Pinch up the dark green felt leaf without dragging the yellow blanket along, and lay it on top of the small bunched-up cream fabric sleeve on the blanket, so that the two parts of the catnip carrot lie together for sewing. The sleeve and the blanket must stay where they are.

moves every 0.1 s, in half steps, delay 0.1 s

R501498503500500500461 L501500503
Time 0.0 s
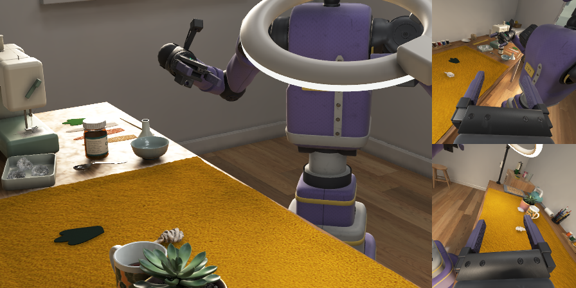C519 R494585601545507411421457457068e510608677 L573571568414507550550495586068e637606579

R493502491500506494500
R478506473501516485500 L501498503
R457510453505528474500
R438516434508540465500
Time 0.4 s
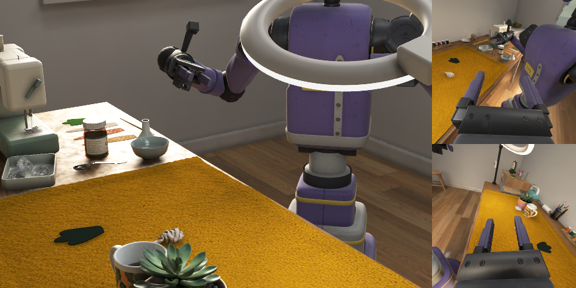C519 R489587595535504406412467466029e508609675 L573571568414507550550495586068e637606579

R429522424512548460500
R425524425516552461500
R430524433516550465500
R444524442517542470500e422436492
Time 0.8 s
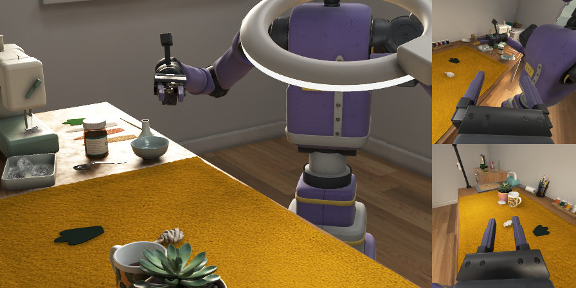C519 R473592578501510401400497498029e496601675 L573571568414507550550495587068e637606579

R453522447517536474500e439482462
R446526443520538473500e457536423
R433532436527546471500e458546396
R430536433533550471500
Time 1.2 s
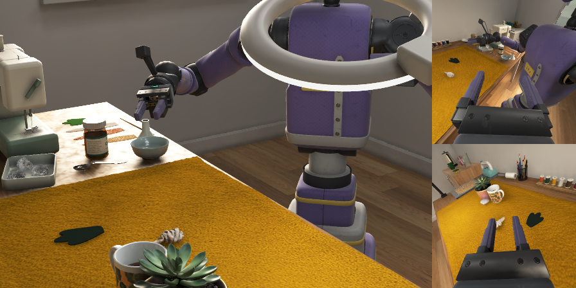C519 R461599564478529407405515528029e484604660 L573571568414507550550495587068e637606579

R432538434538548471500
R438538442536544475500
R445536451537538479500
R445538457539536480500
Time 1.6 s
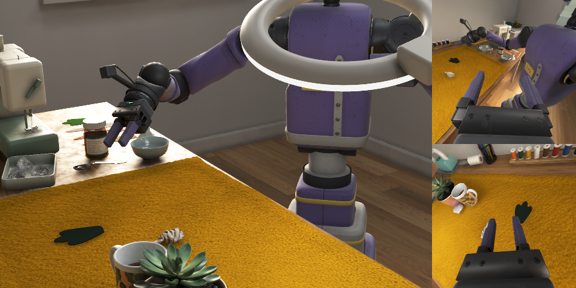C519 R448608550460558429423520560029e473598637 L573571568414507550550495587068e637606579

R445544457541534480500
R453546454543530481500
R465542456540524482500
R476534466532518486500e531450388
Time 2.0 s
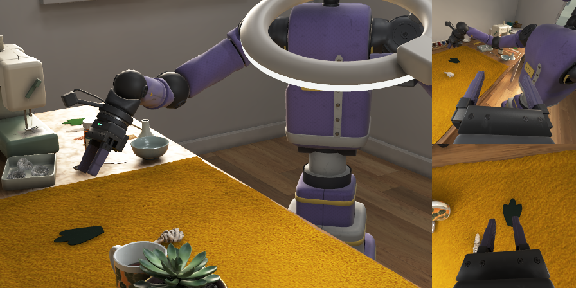C519 R436619539458582461441508580029e477593609 L573571568414507550550495587068e637606579

R485522482522512491500e526450420
R491508495514508496500e521462446
R500502500
hold
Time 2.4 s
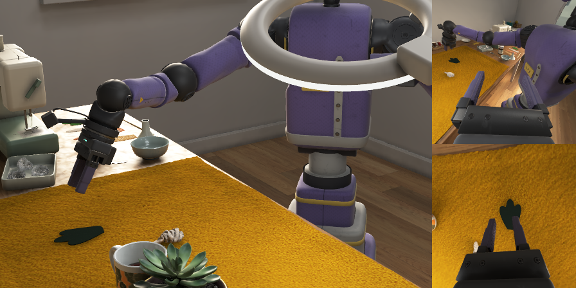C519 R434622536459587474446500584029e480586598 L573571568414507550550495587068e637606579

hold
hold
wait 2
R506496508
hold
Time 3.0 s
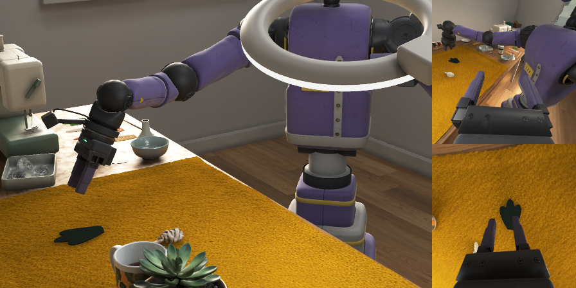C519 R434622536459587474446500584029e480586599 L573571568414507550550495586068e637606579

hold
hold
hold
R505504504 L502506501
R505520504e498510493 L502520501e499518497
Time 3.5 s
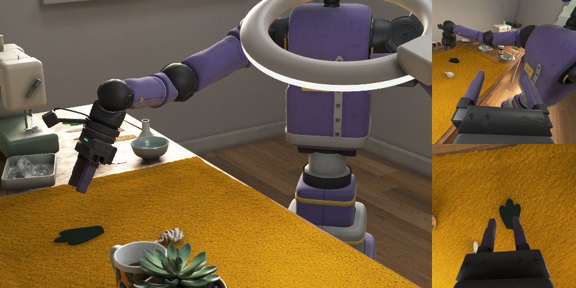C519 R434623537459587474446500584029e480587599 L573572568414507550550495586068e637606579

R503536503502500501500e495524496 L502536501e501532496
R503546503e493534495 L502548501e503542497
R503546503e494538498 L501548503e501544498
R503538503e495538496 L503538503500500500500e500540494
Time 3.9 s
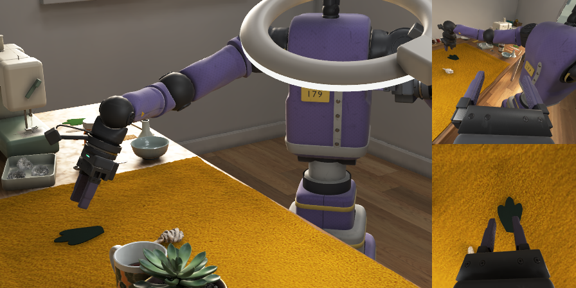C519 R434632537459588475446499584029e478592600 L573581568414507550550495586068e638612579

R502534505e495538496 L503536503e501538492
R502534505e494538498 L501536503e500538494
R503530503e494534498 L501532504e499536491
R503516503498500499500e492526497 L502518505e500528487
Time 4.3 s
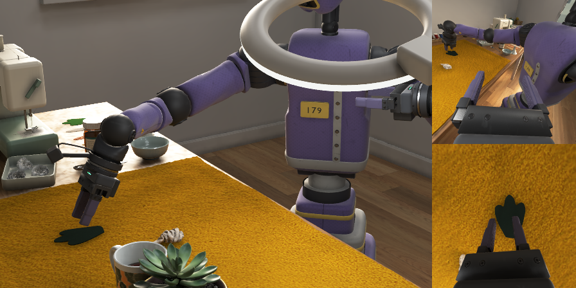C519 R434641537459587474446499584029e476602601 L573590568414507550550495587068e639623579

hold
hold
hold
hold
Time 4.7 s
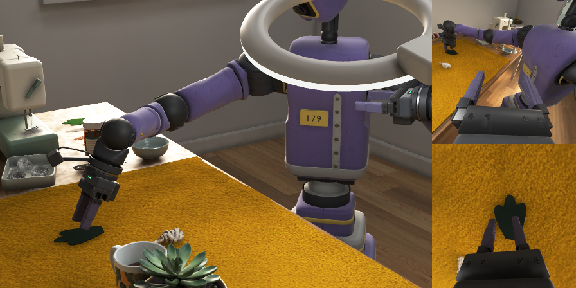C519 R434641537459587474446500584029e475604602 L573590568414507550550495586068e639625578

hold
R503500503
R501502504
R498504506
R497506508
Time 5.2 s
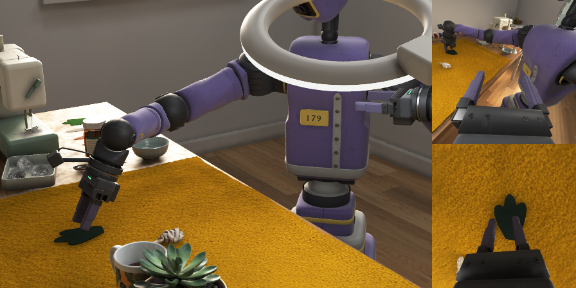C519 R434642537459587474446500584029e475604602 L573590568414507550550495586068e639625578

R497506508
R495504507
R495504507
R498506506
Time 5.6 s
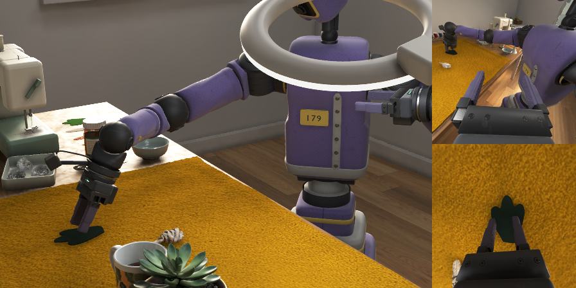C519 R432644538459587474446500584029e475604602 L573590568414507550550495586068e639625578

R498506506
R498506506
R498506506
R501506504
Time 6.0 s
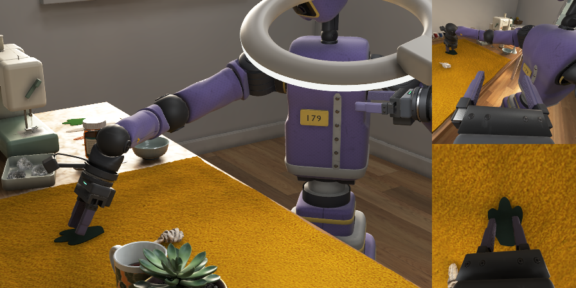C519 R431645538459587474446500584029e475605602 L573590568414507550550495586068e639625578

R502506505
R505506504
R503506503
R503506503
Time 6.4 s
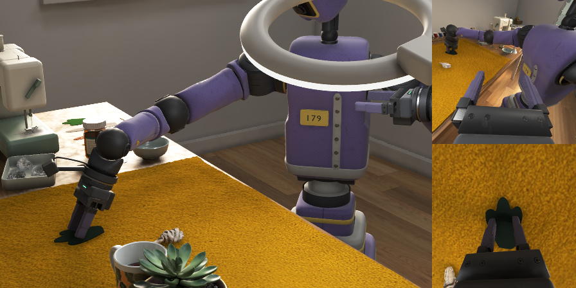C519 R431647539459587474446500584029e475605602 L573590568414507550550495586068e639625578

R503506503
R503498503
hold
hold
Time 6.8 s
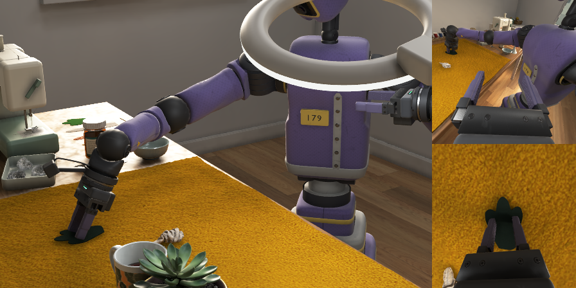C519 R431647539459587474446500584029e475605602 L573591568414507550550495586068e639625578

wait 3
R503502503
hold
R503502503
hold
hold
R503502503500500500495
hold
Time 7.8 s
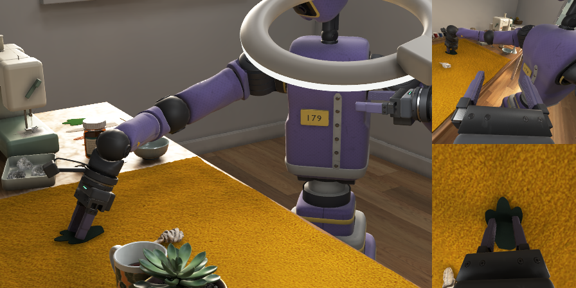C519 R431647539459587474446500584029e475606602 L573591568414507550550495586068e639625578

hold
R503502503501500498495
hold
R501502503500500500495
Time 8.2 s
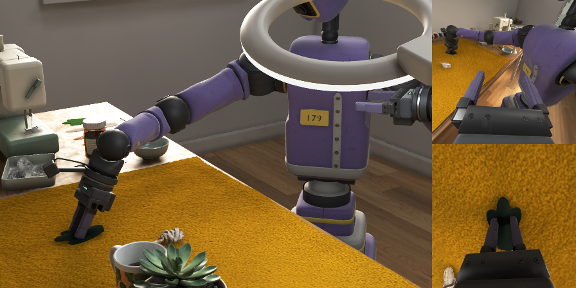C519 R431647539459587474446500584021e475605602 L573591568414507550550495586068e639625578

hold
R503502503500500500495
hold
R503502503500500500496
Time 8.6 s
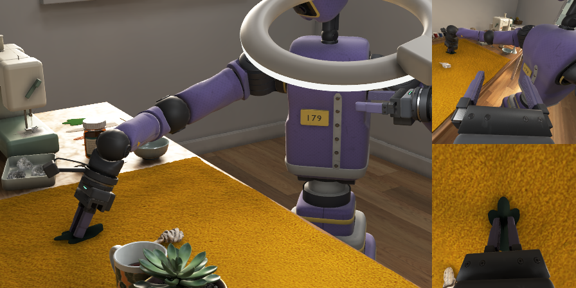C519 R431647539459587473446500584013e475606602 L573591568414507550550495586068e639625578

hold
R502502505503500499497
hold
R503502503500500500500
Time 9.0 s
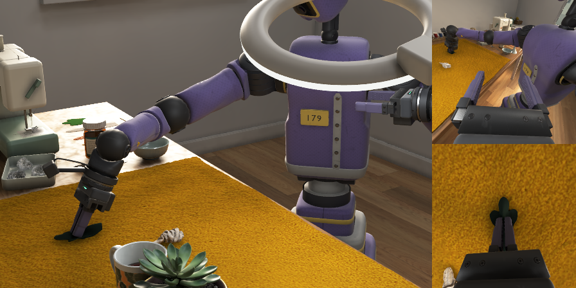C519 R431647539459588474446500584003e475605602 L573591568414507550550495586068e639625578

hold
R503502503500500500497
hold
hold
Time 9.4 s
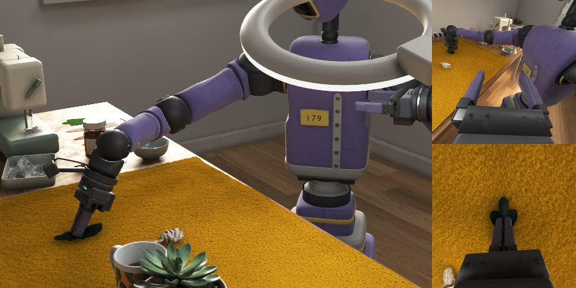C519 R431647539459587474446500584003e475605602 L573591568414507550550495586068e639625578

R503492503500500500505
R506476502
R515450499
R526430499
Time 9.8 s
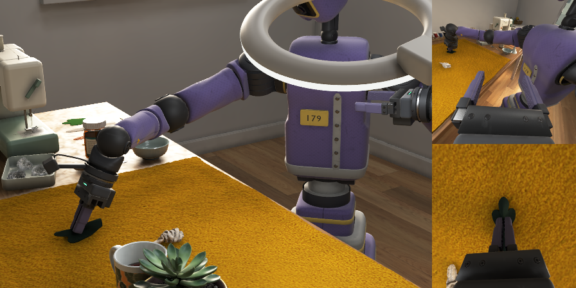C519 R432642538459587474446500584003e474604603 L573591568414507550550495586068e639625578

R530440498
R528460499
R517480500
hold
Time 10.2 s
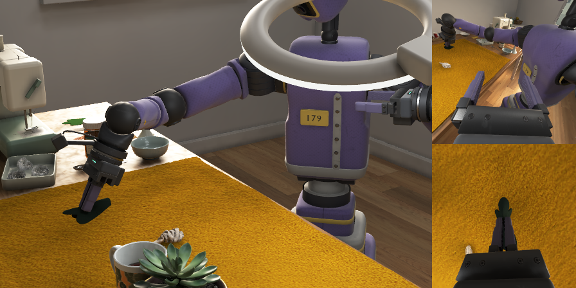C519 R437633537459587474446500584003e473601603 L573591568414507550550495586068e639625578

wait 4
R501498503
hold
hold
R522496499501498498500
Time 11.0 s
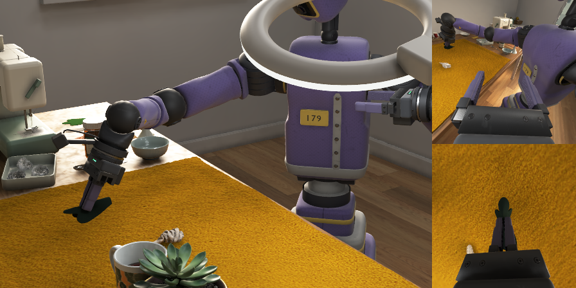C519 R437633537459587474446500584003e473601603 L573591568414507550550495586068e639625578

R544496494
R565496489501498498500
R581494486501496496500
R586494484504494495500
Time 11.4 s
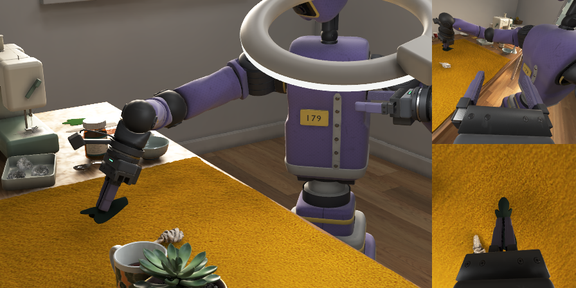C519 R450632535461588474444500583003e474603602 L573591568414507550550495586068e639625578

R588494484504494495500
R588496484501496496500
R584502485501496496500
R565514489501496496500
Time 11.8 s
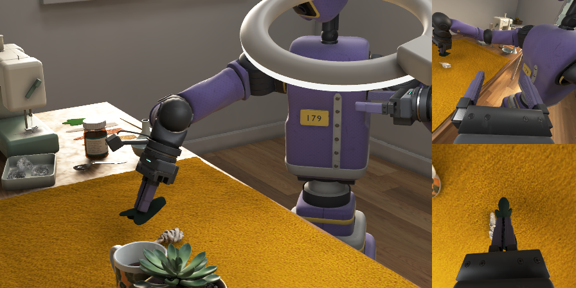C519 R466632531464589474442500581003e477604599 L573591568414507550550495586068e639625578

R543526492
R524528498
R510524501
R504518501
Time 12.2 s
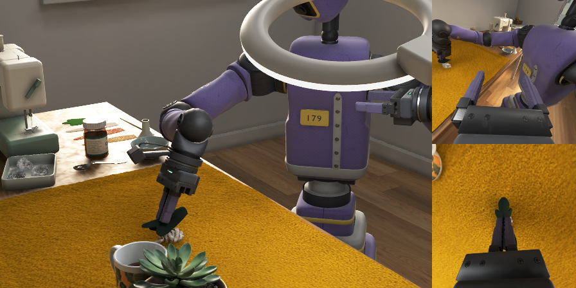C519 R475638530465590474441500580003e480608596 L573591568414507550550495586068e639625578

R502512501
R501504503
R501500503
hold
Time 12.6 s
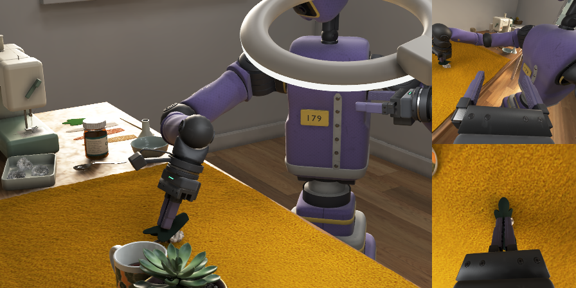C519 R475640529465590474441500580003e480608596 L573591568414507550550495586068e639625578

hold
R501498503500500500540
R501498503500500500540
R501498503500500500540
R501498503500500500540
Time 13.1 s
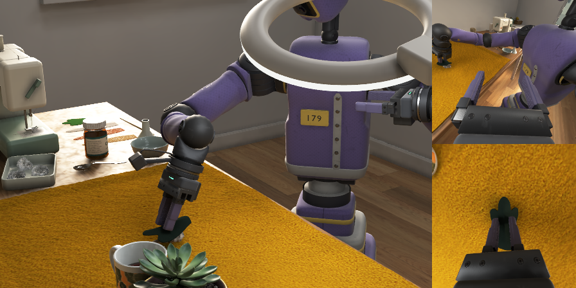C519 R475640529465590474441500580031e480608596 L573591568414507550550495586068e639625578

R501498504500500500536
hold
hold
hold
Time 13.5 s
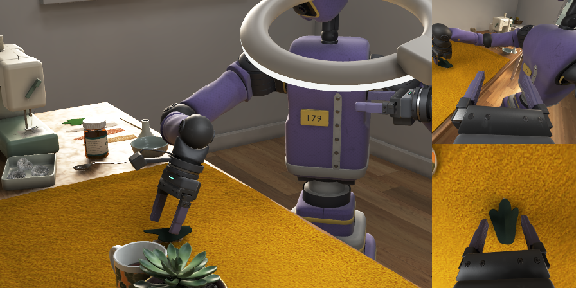C519 R475639530465590474441500580067e480608596 L573591568414507550550495586068e639625578

hold
hold
hold
hold
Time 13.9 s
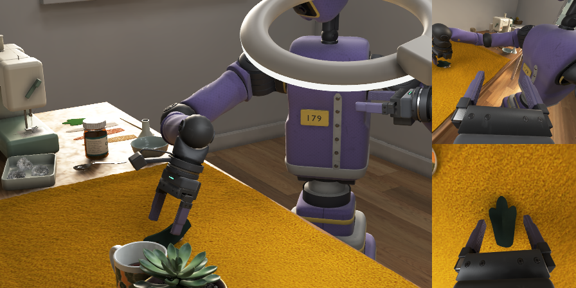C519 R475640530465590474441500580067e480608596 L573591568414507550550495586068e639625578

R501494503
R501488503
R505476504
R508462507
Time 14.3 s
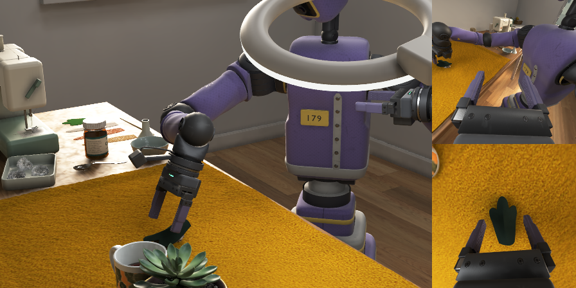C519 R475637530465590474441500580067e480607596 L573591568414507550550495586068e639625578

R512446513497500501500
R519432517497500503500e491464495
R526424522496500505500e489452496
R531424526495500507500e490448499
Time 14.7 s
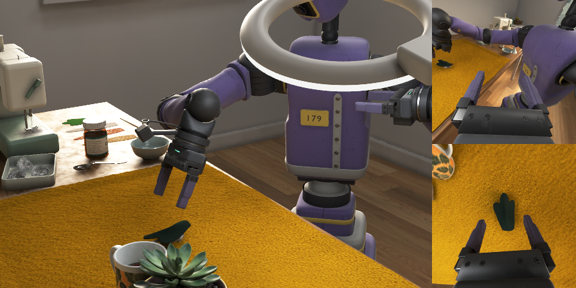C519 R479623533463589472440501580067e478600596 L573591568414507550550495586068e639625578

R529436525498500506500e495454496
R523452519499500504500e500464494
R515468512e502478494
Re501488496
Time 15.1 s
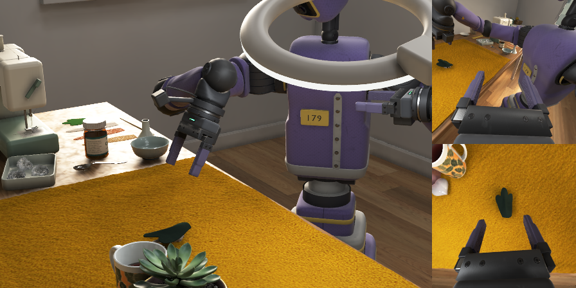C519 R484612537460587470440500580067e477592596 L573591568414507550550495586068e639625578

R502498505
hold
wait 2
R499498502
hold
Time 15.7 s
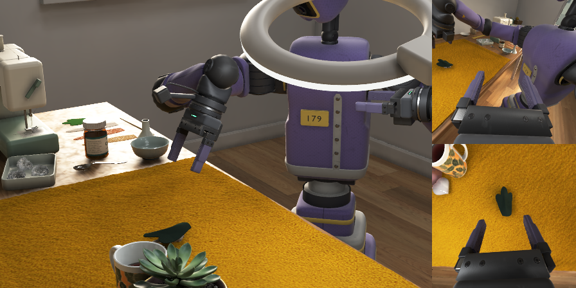C519 R485612537460587470440500580067e476591596 L573591568414507550550495586068e639625578

hold
hold
hold
hold
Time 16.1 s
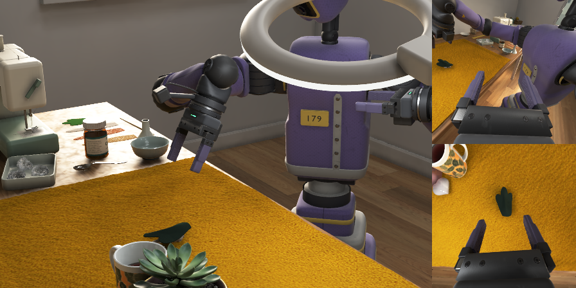C519 R484612537460587470440500580067e476591596 L573591568414507550550495586068e639625578

hold
hold
hold
hold
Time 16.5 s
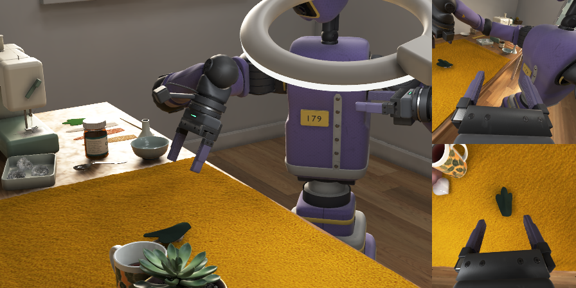C519 R484612537460587470440500580067e476591596 L573591568414507550550495586068e639625578

done
